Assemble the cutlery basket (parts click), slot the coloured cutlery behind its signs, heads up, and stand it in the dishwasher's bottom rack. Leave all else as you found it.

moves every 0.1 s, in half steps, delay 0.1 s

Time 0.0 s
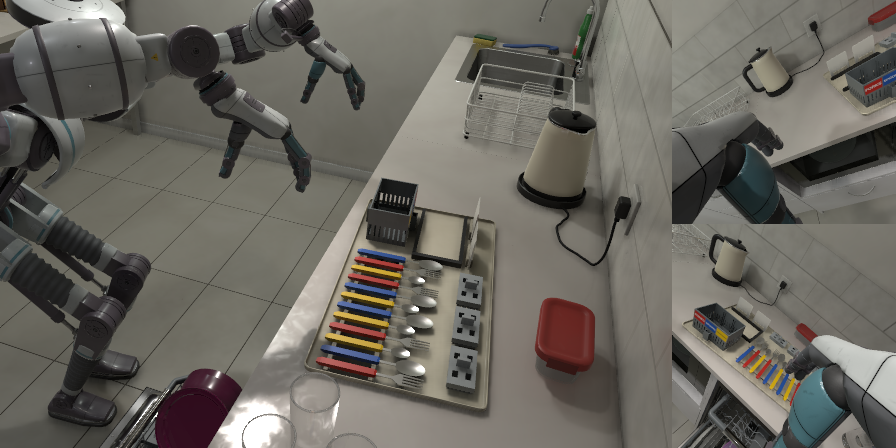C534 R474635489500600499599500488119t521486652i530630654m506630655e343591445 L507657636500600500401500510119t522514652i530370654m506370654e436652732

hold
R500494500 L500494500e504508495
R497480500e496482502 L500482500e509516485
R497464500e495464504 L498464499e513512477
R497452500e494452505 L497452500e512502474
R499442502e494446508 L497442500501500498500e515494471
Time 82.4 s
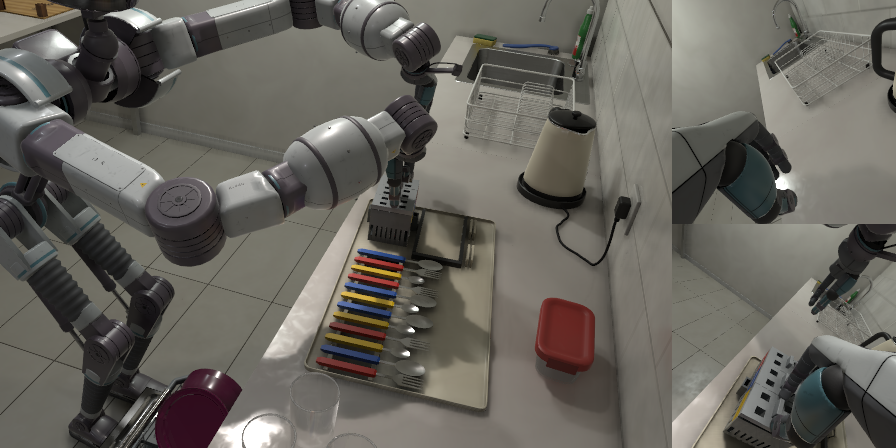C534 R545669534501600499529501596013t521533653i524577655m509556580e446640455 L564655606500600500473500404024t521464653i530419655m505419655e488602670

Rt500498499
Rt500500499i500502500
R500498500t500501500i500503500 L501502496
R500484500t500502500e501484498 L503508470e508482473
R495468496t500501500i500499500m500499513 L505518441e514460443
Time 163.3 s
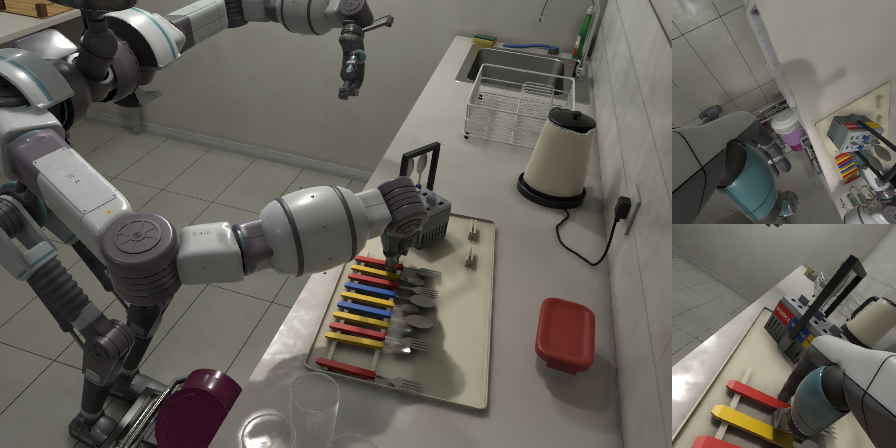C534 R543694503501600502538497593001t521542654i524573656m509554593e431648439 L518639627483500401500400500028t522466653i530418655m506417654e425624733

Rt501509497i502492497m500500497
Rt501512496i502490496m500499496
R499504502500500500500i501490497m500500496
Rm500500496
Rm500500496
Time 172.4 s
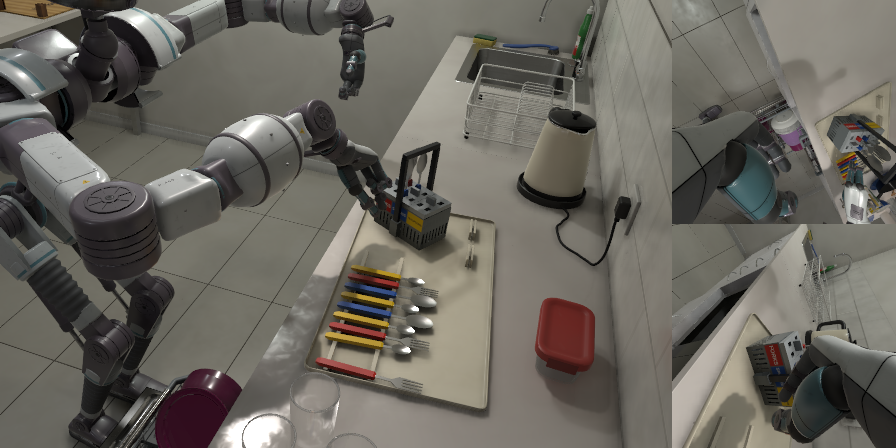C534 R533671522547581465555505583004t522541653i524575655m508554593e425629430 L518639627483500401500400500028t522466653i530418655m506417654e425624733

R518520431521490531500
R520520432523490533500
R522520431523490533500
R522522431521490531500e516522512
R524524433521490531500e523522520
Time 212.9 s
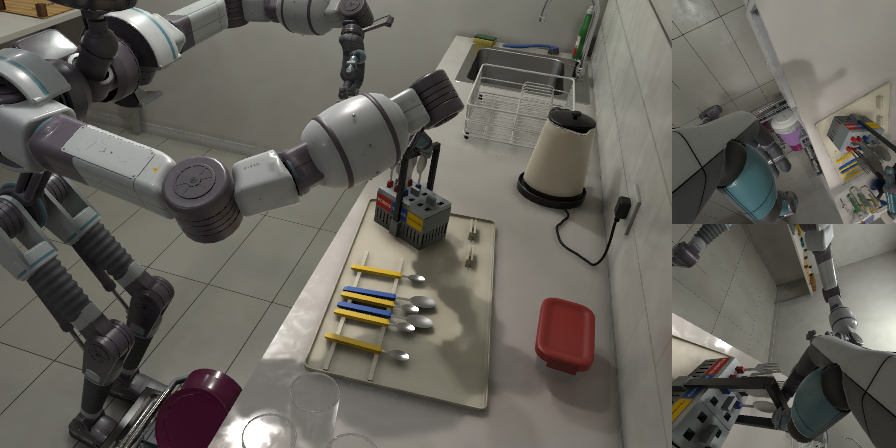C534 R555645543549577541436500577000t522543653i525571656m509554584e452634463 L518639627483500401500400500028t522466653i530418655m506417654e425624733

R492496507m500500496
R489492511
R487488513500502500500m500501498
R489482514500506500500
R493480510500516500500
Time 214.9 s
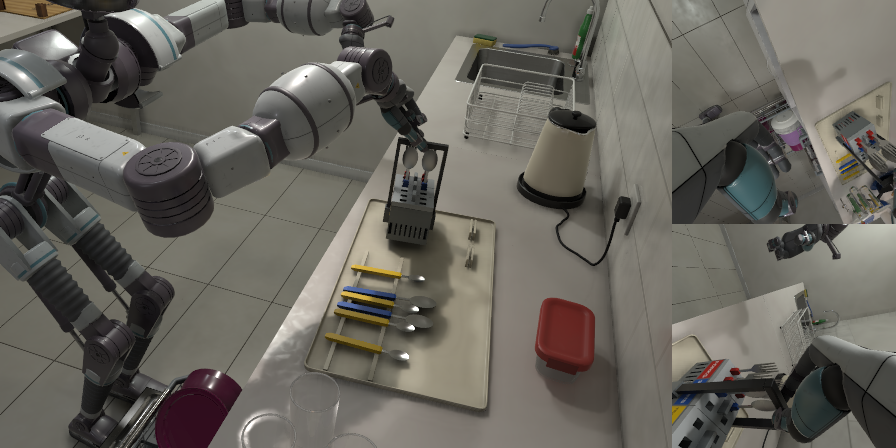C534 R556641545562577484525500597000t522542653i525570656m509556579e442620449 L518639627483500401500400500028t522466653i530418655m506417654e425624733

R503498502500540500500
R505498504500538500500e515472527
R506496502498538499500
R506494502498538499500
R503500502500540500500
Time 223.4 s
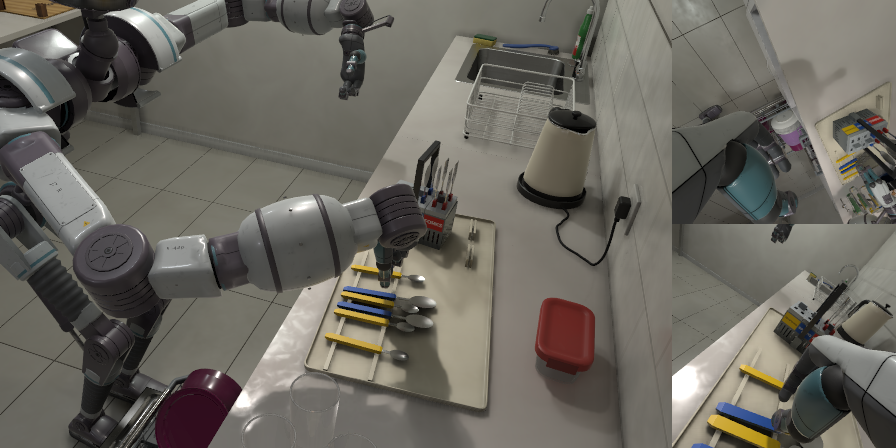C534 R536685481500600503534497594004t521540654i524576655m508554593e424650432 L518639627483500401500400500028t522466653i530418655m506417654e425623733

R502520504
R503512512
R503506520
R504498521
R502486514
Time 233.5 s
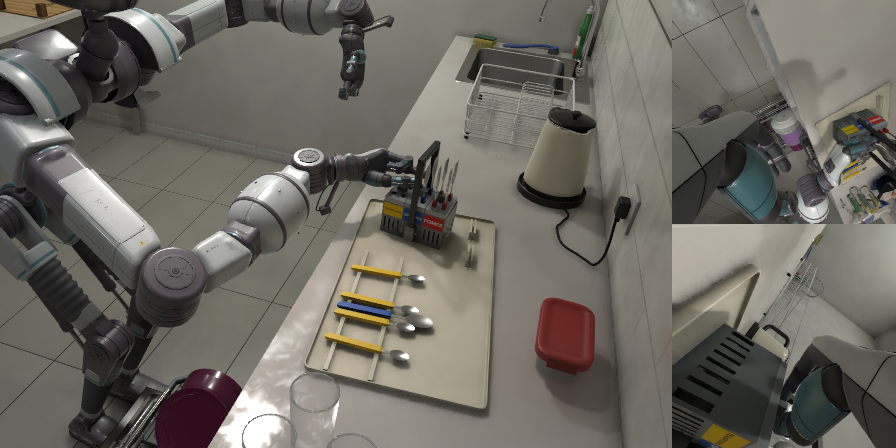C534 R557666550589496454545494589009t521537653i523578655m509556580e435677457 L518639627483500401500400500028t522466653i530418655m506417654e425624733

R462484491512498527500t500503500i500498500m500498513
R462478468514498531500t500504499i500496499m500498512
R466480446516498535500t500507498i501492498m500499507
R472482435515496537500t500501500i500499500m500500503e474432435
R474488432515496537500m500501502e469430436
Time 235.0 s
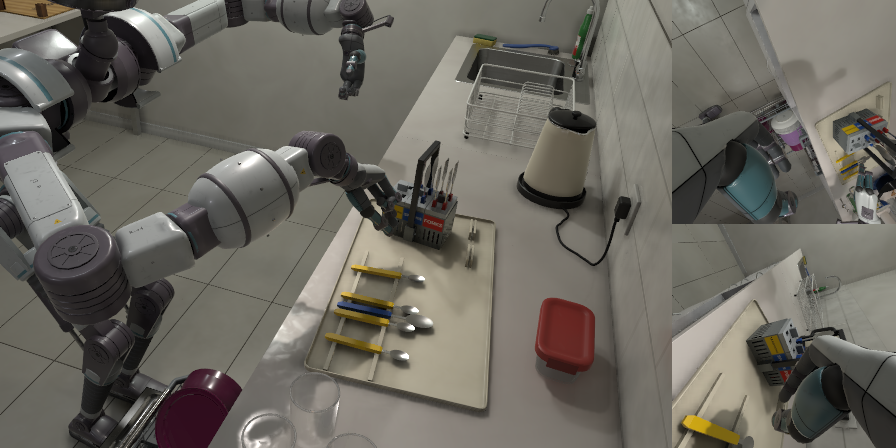C534 R538671505554581477543497590004t521541653i524575655m509555593e414644423 L518639627483500401500400500028t522466653i530418655m506417654e425624733

R497518422516498535500e490490493
R497514422515496537500e503492500
R498518420515496537500e511500506
R500520422515498537500e511502509
R500524422515498537500e517502513
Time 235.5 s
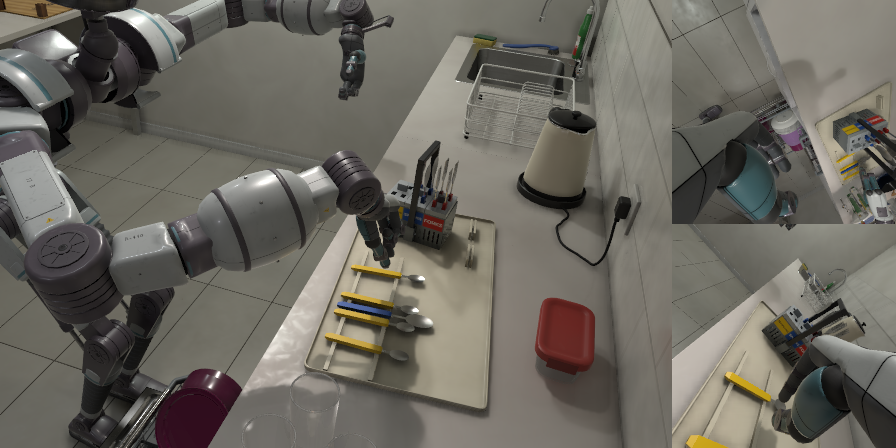C534 R536677485526596491541497591004t521541653i524575655m509555593e412643422 L518639627483500401500400500028t522466653i530418655m506417654e425624733

R499524423514498534500e525502517
R497520435512498530500e522504517
R498516453509498522500e521500516
R498510476503500512500
R499502492
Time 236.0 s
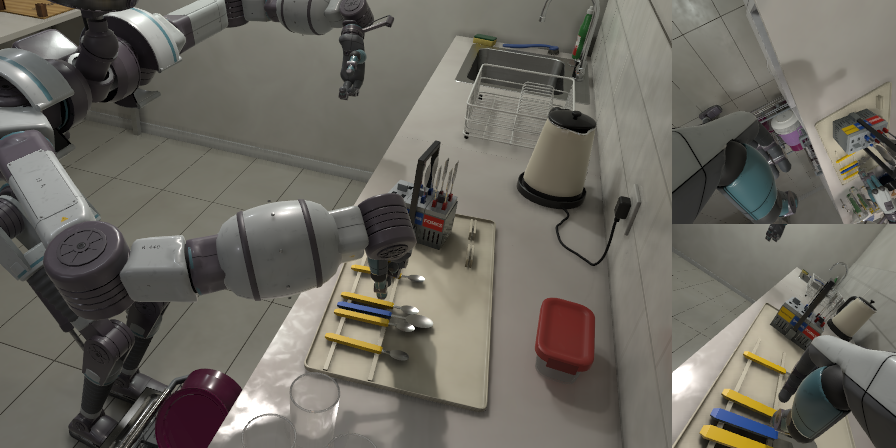C534 R534682469502600503539496592004t521541653i524575655m509555593e417644425 L518639627483500401500400500028t522466653i530418655m506417654e425624733

hold
hold
R497506488
R492514474
R486520459500502500500
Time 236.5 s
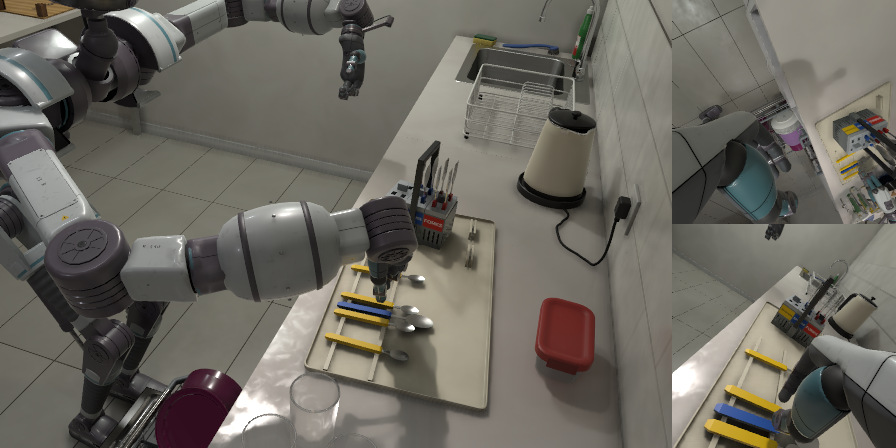C534 R533683467501600503540497592004t521541653i524575655m509555593e417643426 L518639627483500401500400500028t522466653i530418655m506417654e425623733

R483524454500504500500
R483526459
R490524474
R497520485
R497518490
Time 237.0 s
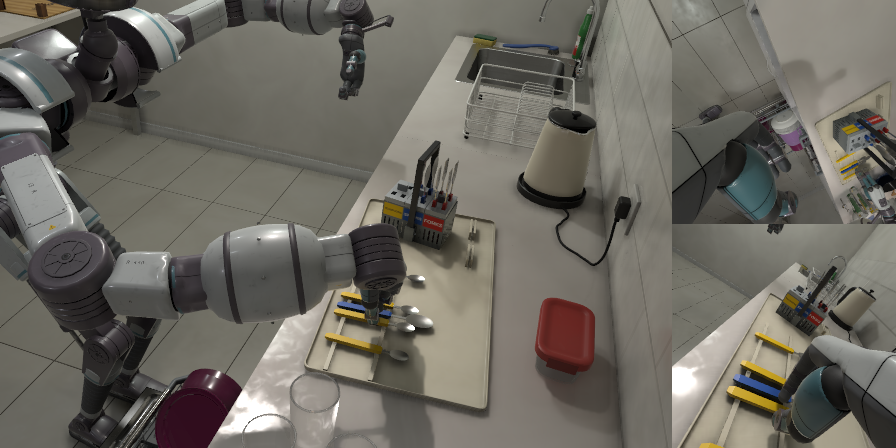C534 R530689458501600503542497591004t521541653i524575655m509555593e412647423 L518639627483500401500400500028t522466653i530418655m506417654e425623733

R495512486
R495502481e492494494
R496492482
R499486492
R503478515
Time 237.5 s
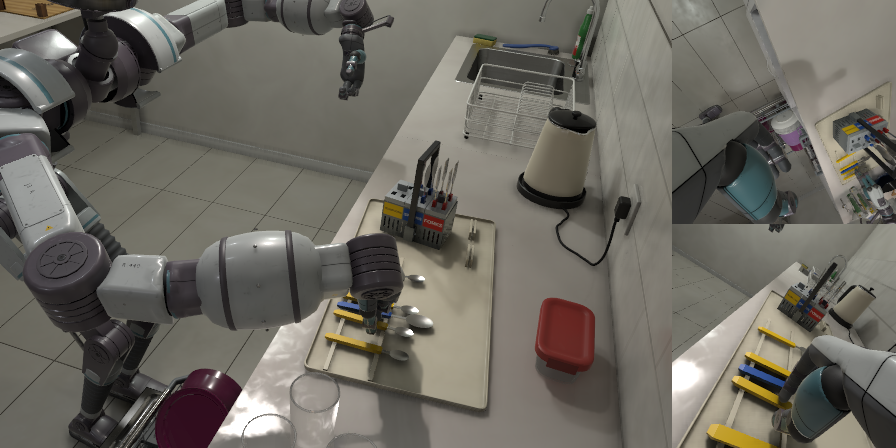C534 R529690454501600503542497591004t521541653i524575655m509555593e411647422 L518639627483500401500400500028t522466653i530418655m506417654e425624733

R512472537
R517472553500498500500
R519476560e528488516
R517484551500498500500e520488513
R512488537
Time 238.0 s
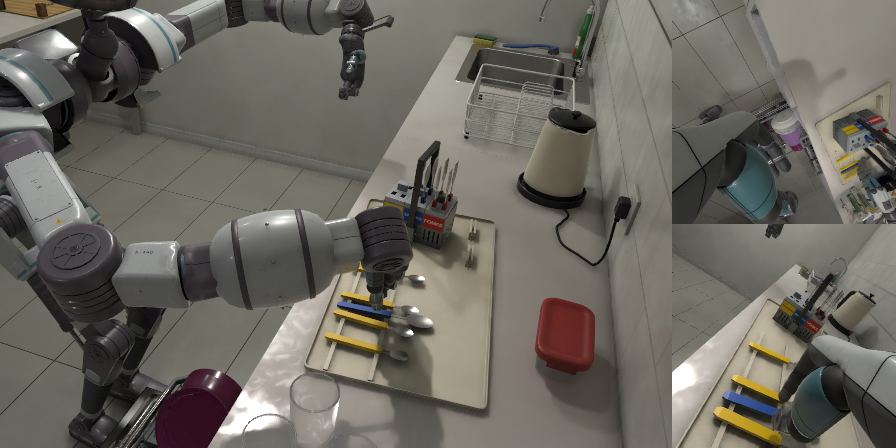C534 R532683465501600503541497591004t521541653i524575655m509555593e415644424 L518639627483500401500400500028t522466653i530418655m506417654e425624733

R504494518
R501496506
hold
hold
R497516490
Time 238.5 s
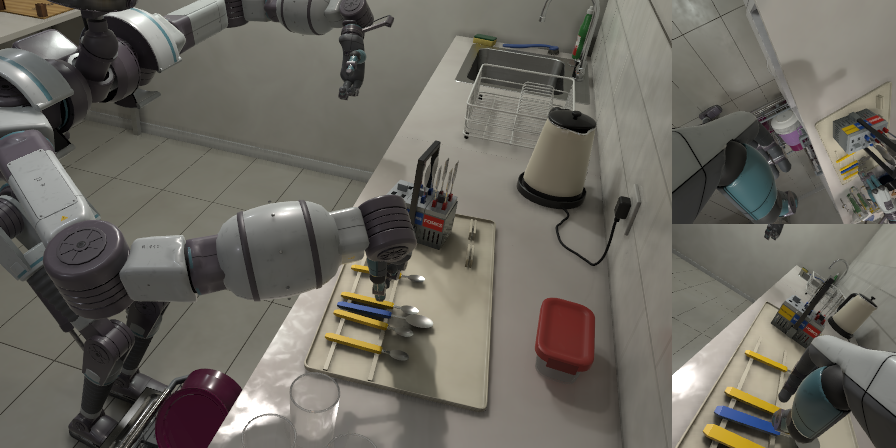C534 R533682468501600503540497591004t521541653i524575655m509555593e417643425 L518639627483500401500400500028t522466653i530418655m506417654e425624733

R493530480
R493540477
R495538484
R498532493
R498522499
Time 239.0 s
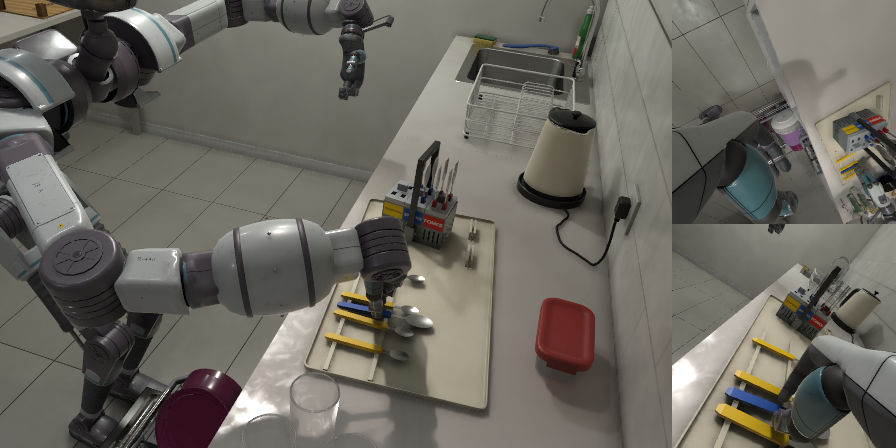C534 R532690464501600503540497591004t521541653i524575655m509555593e415647425 L518639627483500401500400500028t522466653i530418655m506417654e425624733

R499516502
R500514500
hold
hold
Rt500502500i500498500
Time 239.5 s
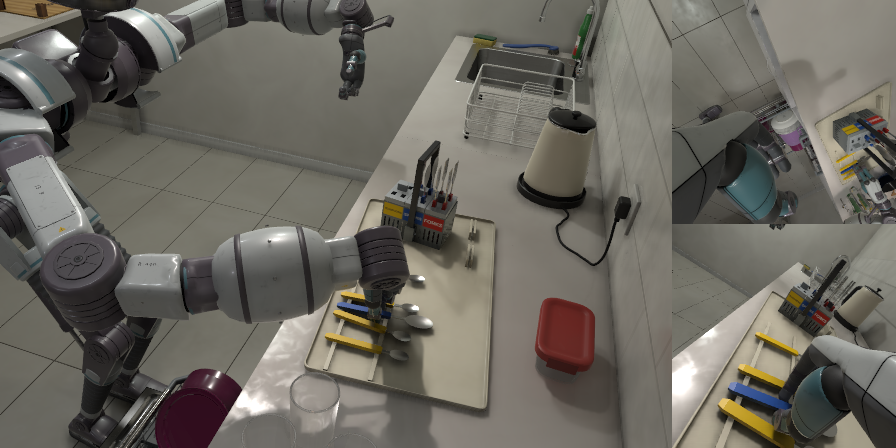C534 R532694464501600503540497591004t521541653i524575655m509555593e415649425 L518639627483500401500400500028t522466653i530418655m506417654e425624733

Rt500505500i501494500
Rt500505500
Rt500501500i500498500
Rt501504498i501496498m500500499
Rt501508497i501492497m500499496
Rt501510497i502490497
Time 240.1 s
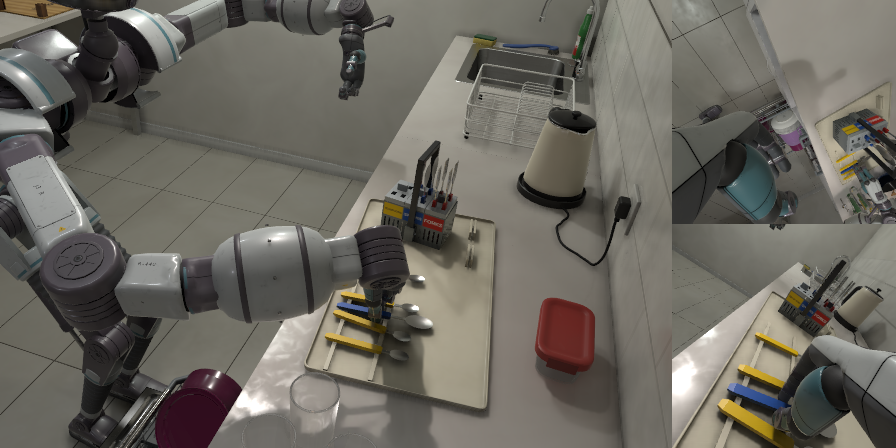C534 R532693464501600503540497591001t521542654i524573656m509555593e415649425 L518639627483500401500400500028t522466653i530418655m506417654e425624733

Rm500500496
Rm500500496
Ri501491497m500500496
Rm500500496
R500498500
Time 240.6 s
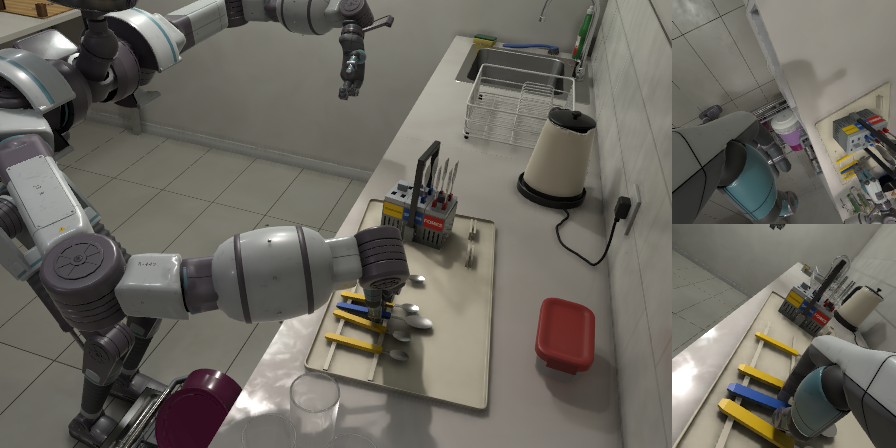C534 R532694464501600503540497591000t521543653i525572655m509554587e415649425 L518639627483500401500400500028t522466653i530418655m506417654e425624733

R500484500t501508498i501493498m500500496
R501468506t501507498m500500496e504478498
R502450527500504500500i501494498
R503442552500510503500m500501497
R505438575500514503500t501506498
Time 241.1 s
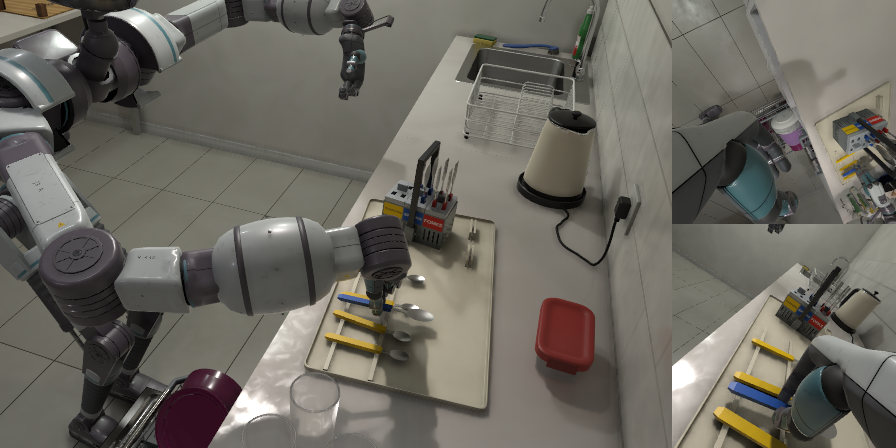C534 R532688466501600503541497591000t521543653i524572655m509554581e415646424 L518639627483500401500400500028t522466653i530418655m506417654e425624733

R509440590500518500500
R511442597499518494500i501494498e514470505
R510446599497518488500e510468503
R508446597493516480500e504470501
R507448596491514473500m500500501e504472501
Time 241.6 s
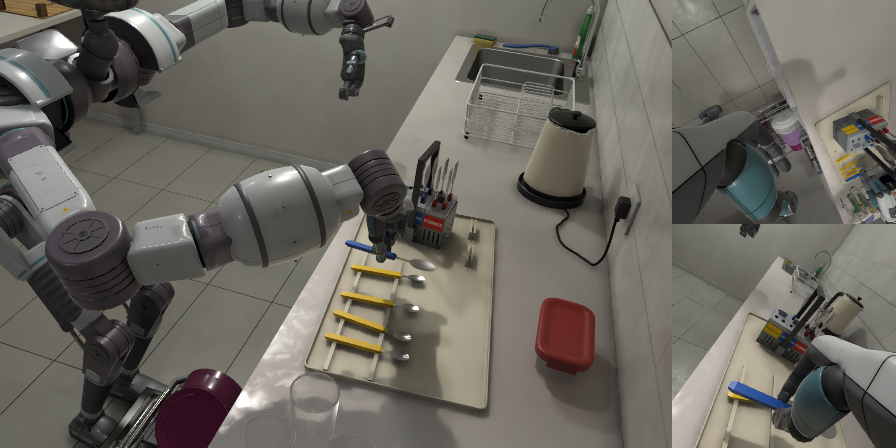C534 R535672489504600501555497584000t522543653i524572655m509555579e418638426 L518639627483500401500400500028t522466653i530418655m506417654e425624733

R504448589487510467500e504470501
R501458581487508465500e503476500
R498458572485506463500
R496464565482504464500
R498468559482502464500
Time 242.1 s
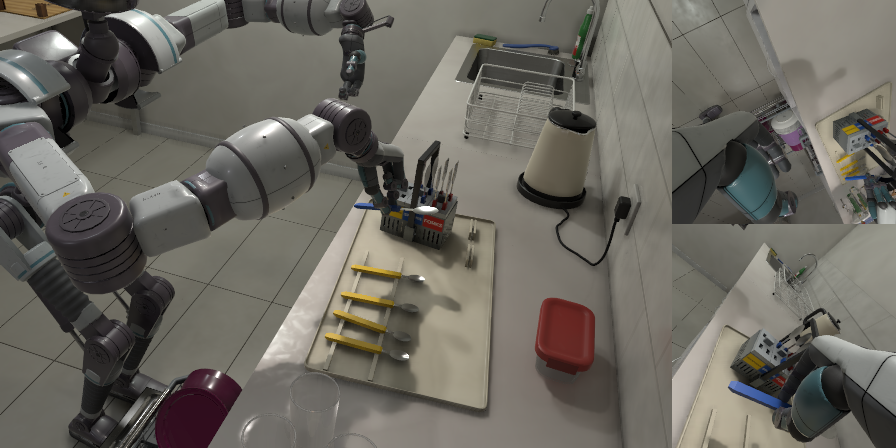C534 R537660511531594487561491579000t522543653i524572655m509555580e420631426 L518639627483500401500400500028t522466653i530418655m506417654e425624733

R499474554484502465500
R501478548484502465500
R500482546482502464500
R504486541482500464500
R505488536482500464500
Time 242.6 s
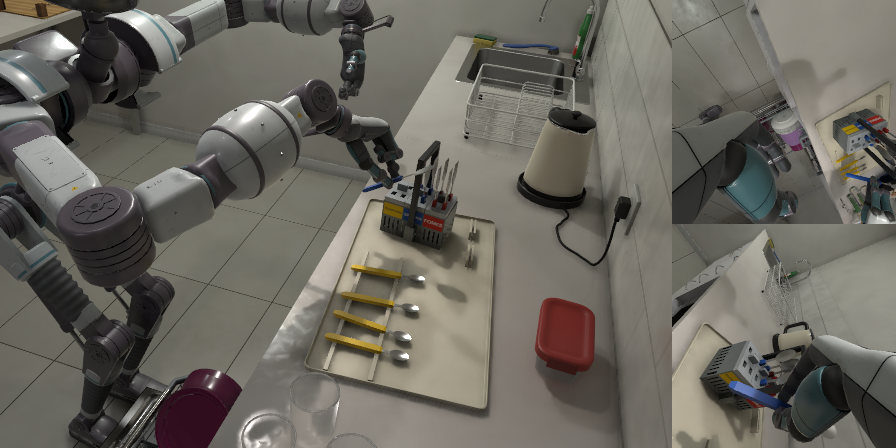C534 R539652524558577473559484579000t522543653i524572655m509555580e423630429 L518639627483500401500400500028t522466653i530418655m506417654e425624733

R508494532482500464500e517522518
R510498530481500465500
R512500527481500465500
R513506523481502465500
R517506521482500464500
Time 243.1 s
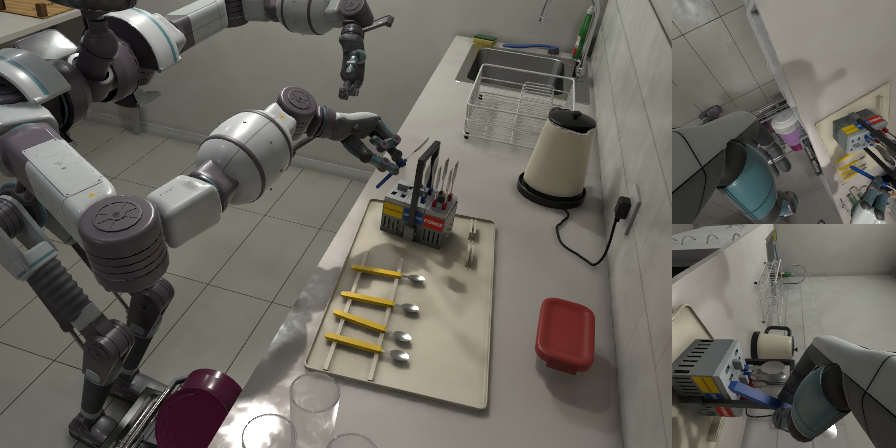C534 R542648532578550462553480582000t522543653i524572655m509555580e428637433 L518639627483500401500400500028t522466653i530418655m506417654e425624733

R518510516482500464500
R519514515481500463500e507552518
R521514516481500463500
R523514513480500464500
R523518510483500467500
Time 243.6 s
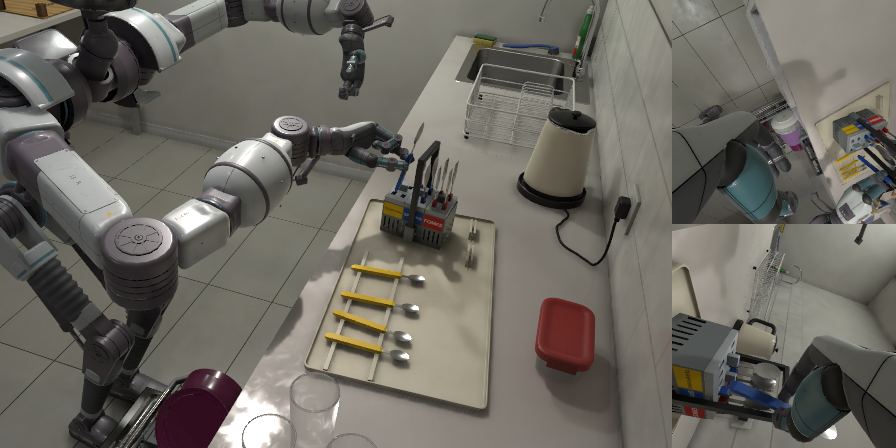C534 R547649537589515457546477586000t522543653i524572655m509555580e430651438 L518639627483500401500400500028t522466653i530418655m506417654e425623733

R521516506486500472500
R515512504489500479500e500532513
hold
R502502501496500495500
hold
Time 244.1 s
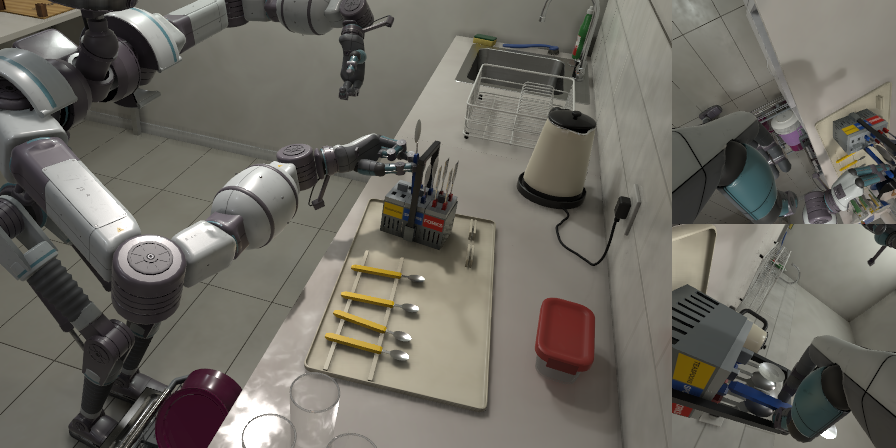C534 R551651539589491456541478588000t522543653i524572655m509555580e431661442 L518639627483500401500400500028t522466653i530418655m506417654e425623733

hold
R502504501497500500500
R502512504496500499500
R504522505
R505532504497500500500
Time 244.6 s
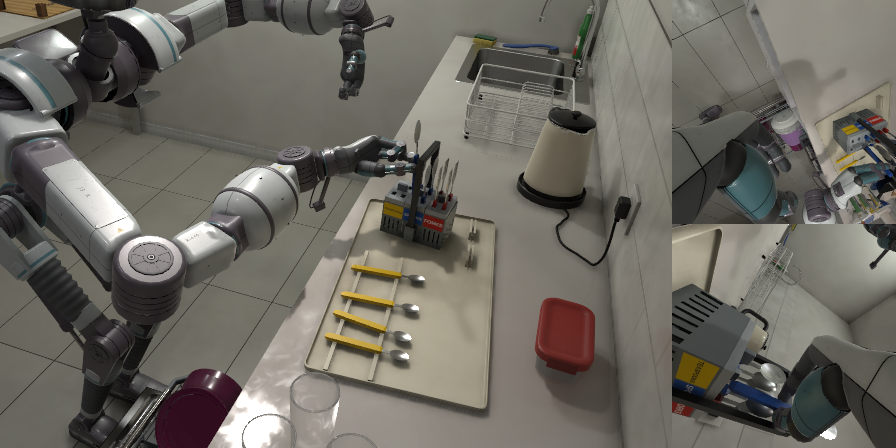C534 R551652539589490456541480589000t522543653i524572655m509555580e431662443 L518639627483500401500400500028t522466653i530418655m506417654e425623733

R506546502498500503500e499516504
R507554500499500504500e498518506
R507550500499500504500
R506538499499500504500
R502522501
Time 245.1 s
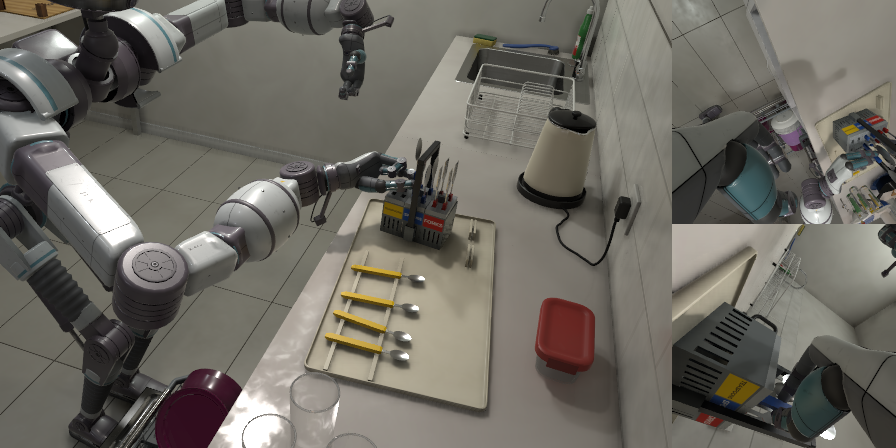C534 R553663540589491456542482589000t522543653i524572655m509555580e430667444 L518639627483500401500400500028t522466653i530418655m506417654e425623733

hold
hold
hold
Rt500503499i500497499
Rt499500500i500499500
Rt500499500i500501500
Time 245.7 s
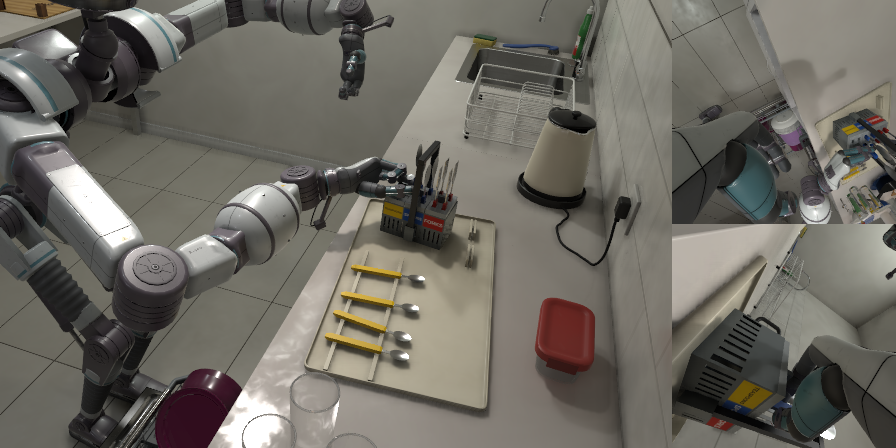C534 R553666540590492456542483589000t522543653i524572655m509555580e430668445 L518639627483500401500400500028t522466653i530418655m506417654e425624733

hold
Rt500499500i500501500
Rt500499500i500501500
Rt501498500i500503500
Ri500502500
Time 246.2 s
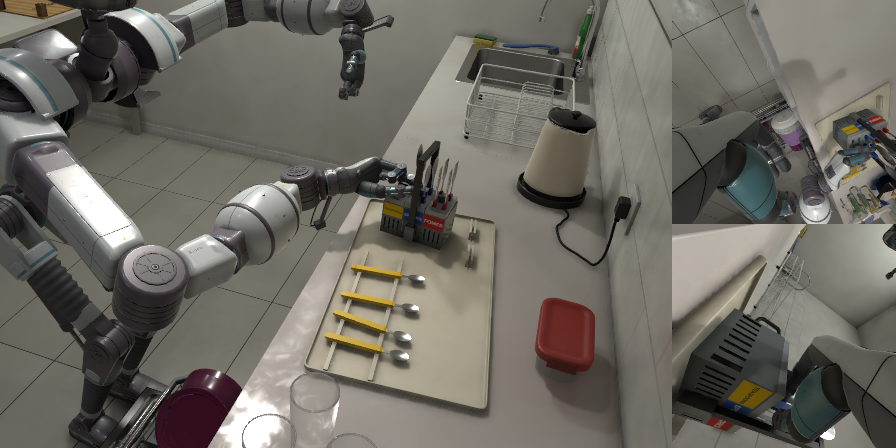C534 R553666540590492456542483589003t521541653i524574655m509555580e430668445 L518639627483500401500400500028t522466653i530418655m506417654e425624733

Rt500499500m500500501
Rt500499500i500501500
R494500501500500503500
R486498505504498508500
R477492507508498516500m500500503
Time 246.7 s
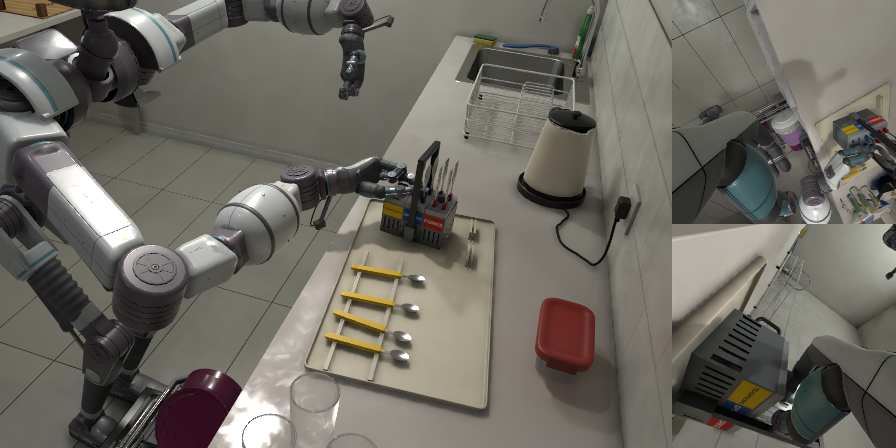C534 R553666540590493456542483589005t522540653i524576655m509555581e430668444 L518639627483500401500400500028t522466653i530418655m506417654e425624733

R471488508512496524500i499501500m500501504
R472488501515496529500i500499500m500499511e502450481
R480490490517498533500t500503500i500495499m500499508
R486490482516498535500t499500500i500499500m500499507
R489490479516498535500t500501500i500498500
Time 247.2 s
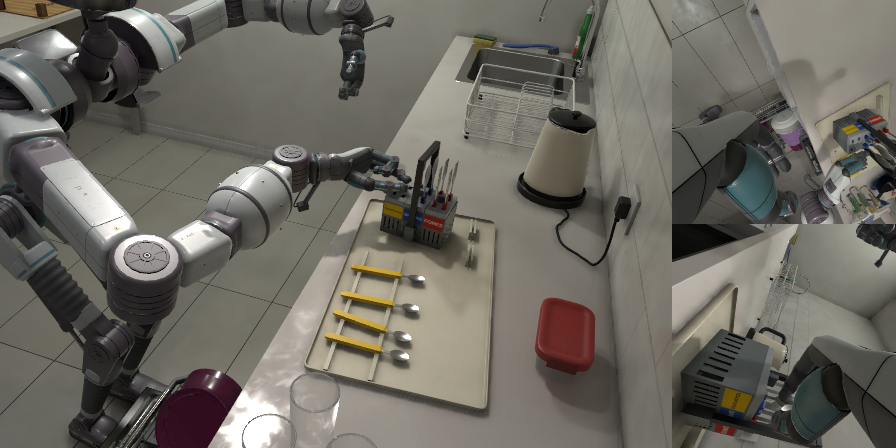C534 R547665540590516459543482588004t522540653i524575655m509554590e430658440 L518639627483500401500400500028t522466653i530418655m506417654e425624733

R490492477518498536500i500502500
R491496475516498538500i500501500
R494498475516498538500e490432477
R495500474516498535500e489434479
R495502471516496535500e488440483
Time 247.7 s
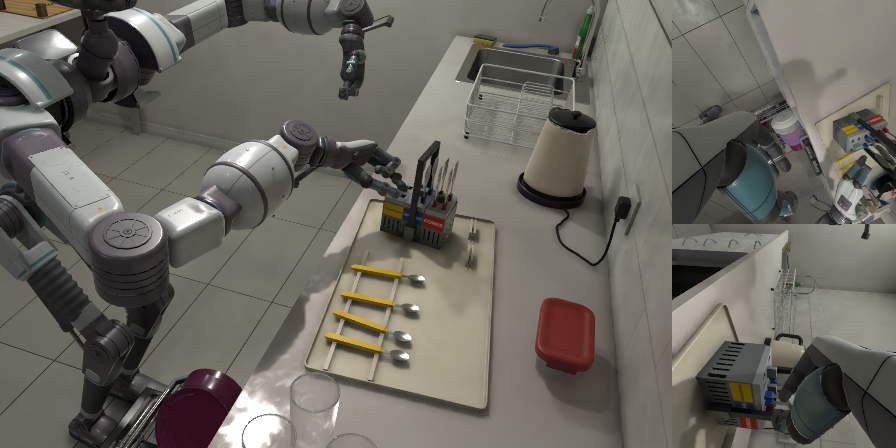C534 R544665535580549466547484587004t522541653i524575655m509554593e427643434 L518639627483500401500400500028t522466653i530418655m506417654e425624733

R496506469516496538500
R500508464516496538500
R500514464516496538500
R501514463515496537500
R502514461515496537500
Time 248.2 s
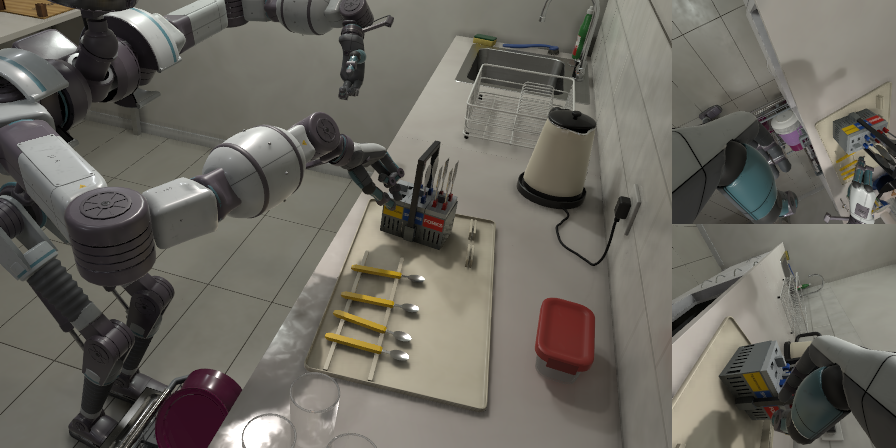C534 R542668527561576477549487586004t522541653i524575655m509554593e424630429 L518639627483500401500400500028t522466653i530418655m506417654e425624733

R502518458515496537500
R503518457515494537500
R504520455513492535500
R505522451513492535500e510512507
R506524446513490535500
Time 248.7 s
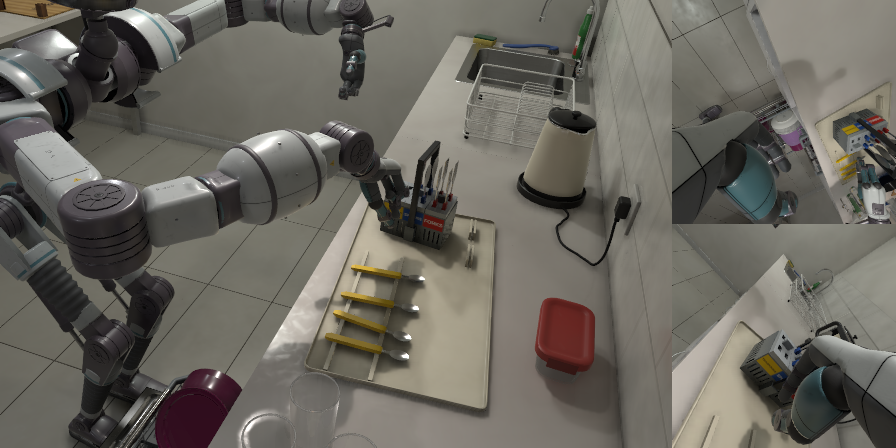C534 R541673516534593490548492587004t522541653i524575655m509554593e423627429 L518639627483500401500400500028t522466653i530418655m506417654e425624733

R508524440510488536500
R508530440510486533500
R508530443508486529500
R507526458504490521500
R505512481500494510500
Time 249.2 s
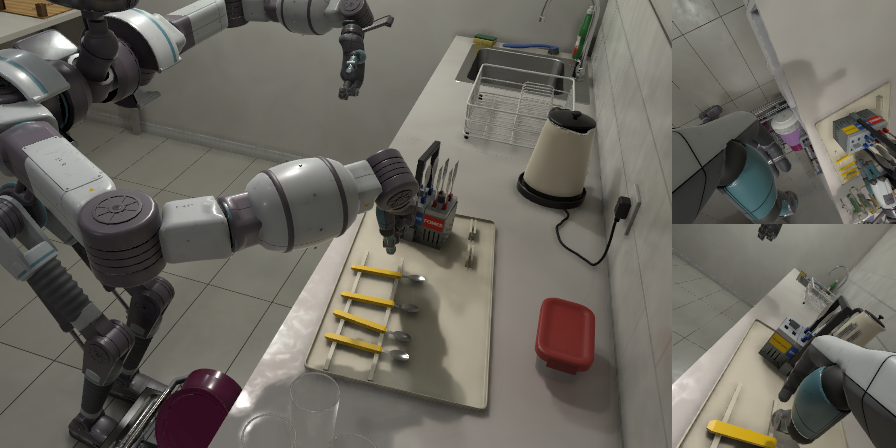C534 R541681502505600503540495592004t522541653i524575655m509554593e428634433 L518639627483500401500400500028t522466653i530418655m506417654e425624733

hold
hold
hold
R498512493e494496495
R495524486
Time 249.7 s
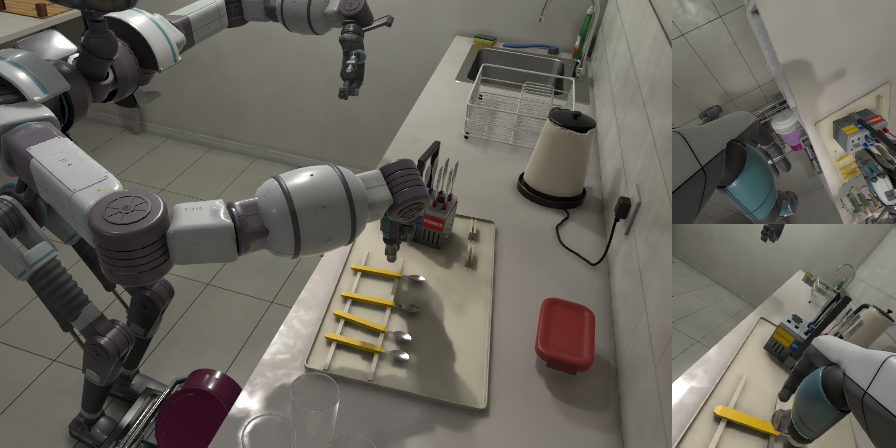C534 R541682499501600503537497593004t522541653i524575655m509554593e430635435 L518639627483500401500400500028t522466653i530418655m506417654e425624733

R493532482
R495536484
R496534489
R500528497
R500520500
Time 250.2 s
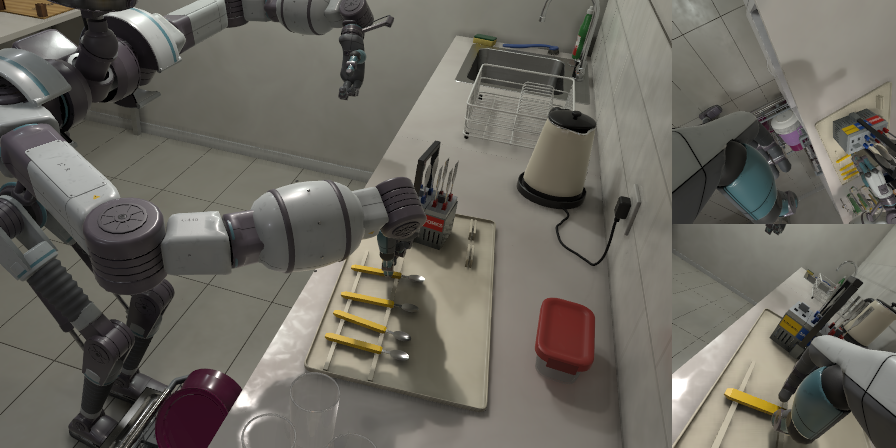C534 R540690496501600503537497593004t522541653i524575655m509554593e428638433 L518639627483500401500400500028t522466653i530418655m506417654e425624733

R500516500
R500508500
hold
hold
R500500500t500502500i500497500
